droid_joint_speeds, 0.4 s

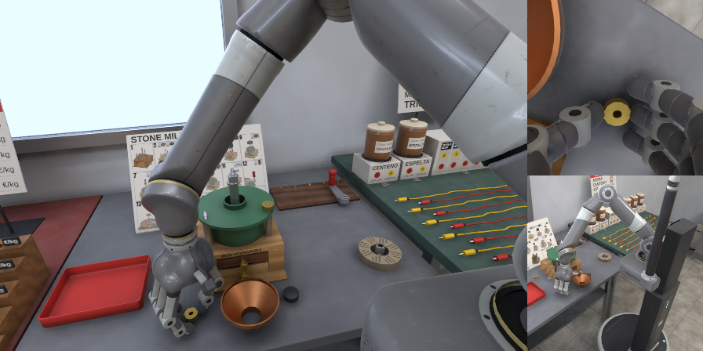R joints -29 45 31 110 -48 39 -44, 356 421 24, -1 4 -100, -47 88 4, 25, tips 0 -23 175, 30 20 177, 0 25 178, -30 20 177. Torso joints 769. Base. Camera -80 323 533, 89 -13 -44, -16 -99 -3

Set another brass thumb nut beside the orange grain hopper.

[0.00, 0.01, 0.00, -0.01, 0.00, 0.02, -0.01, 0.79, 0.000, -0.017, 0.002, 0.000, 0.012, 0.000, 0.000, 0.022, 0.001, 0.000, 0.012, 0.000, 0.000, 0.000, 0.000, 0.000]
